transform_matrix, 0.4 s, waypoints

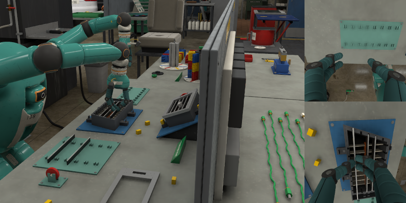R 533 -39 71, -9 2 -100, -100 1 10, 0, tips 0 -7 145, 12 7 146, -12 7 146. L 435 400 143, 0 0 -100, -3 -100 0, 60, tips 0 39 145, 12 -38 147, -12 -38 147. Base. Camera 972 -1312 554, -21 92 -32, 97 22 0
right matrix: -0.013 -0.995 -0.095 0.533 -1.000 0.011 0.021 -0.039 -0.020 0.095 -0.995 0.071; gripper: 0.000; thumb: 0.000 -0.007 0.145; index: 0.012 0.007 0.146; middle: -0.012 0.007 0.146
left matrix: 1.000 -0.031 0.000 0.435 -0.031 -1.000 0.000 0.400 0.000 0.000 -1.000 0.143; gripper: 0.060; thumb: 0.000 0.039 0.145; index: 0.012 -0.038 0.147; middle: -0.012 -0.038 0.147
base: 0.000 0.000 0.000

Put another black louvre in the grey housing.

right matrix: -0.012 -0.995 -0.097 0.533 -1.000 0.013 -0.005 -0.038 0.006 0.097 -0.995 0.069; thumb: 0.000 0.017 0.130; index: 0.012 -0.012 0.136; middle: -0.012 -0.011 0.136
left thumb: 0.000 0.039 0.146
